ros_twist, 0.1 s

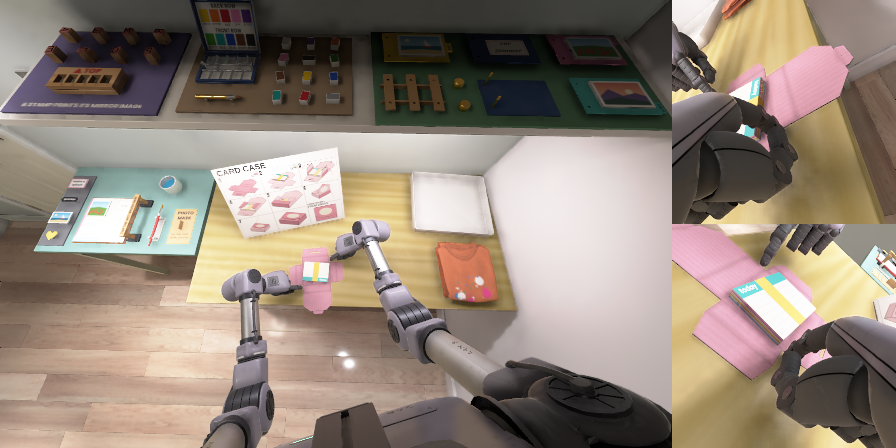R 428 -106 10, -1 1 -100, 7 100 1, 0, tips 32 78 94, 26 108 122, 5 40 64, -11 38 58, -27 36 55. L 351 161 9, 0 -1 -100, -2 100 -1, 0, tips 33 -78 94, 26 -110 122, 5 -40 64, -11 -38 58, -27 -36 55. Base. Camera 215 -14 927, 36 -9 -93, -24 -97 0

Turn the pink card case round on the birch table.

right_twist: {linear: {x: -0.189, y: 0.021, z: 0.015}, angular: {x: 0.36, y: -0.04, z: -0.16}}
right_gripper: {position: 0.000}
right_thumb: {thumb_x: 0.000, thumb_y: 0.000, thumb_z: 0.000}
right_index: {index_x: -0.004, index_y: 0.013, index_z: -0.015}
right_middle: {middle_x: 0.000, middle_y: 0.000, middle_z: 0.000}
right_ring: {ring_x: 0.000, ring_y: 0.000, ring_z: 0.000}
right_little: {little_x: 0.000, little_y: 0.000, little_z: 0.000}
left_twist: {linear: {x: -0.141, y: -0.041, z: 0.032}, angular: {x: -0.38, y: -0.50, z: 0.16}}
left_gripper: {position: 0.000}
left_thumb: {thumb_x: 0.000, thumb_y: 0.000, thumb_z: 0.000}
left_index: {index_x: 0.000, index_y: 0.000, index_z: 0.000}
left_middle: {middle_x: 0.000, middle_y: 0.000, middle_z: 0.000}
left_ring: {ring_x: 0.000, ring_y: 0.000, ring_z: 0.000}
left_little: {little_x: 0.000, little_y: 0.000, little_z: 0.000}
cmd_vel: {linear: {x: 0.000, y: 0.000}, angular: {z: 0.00}}
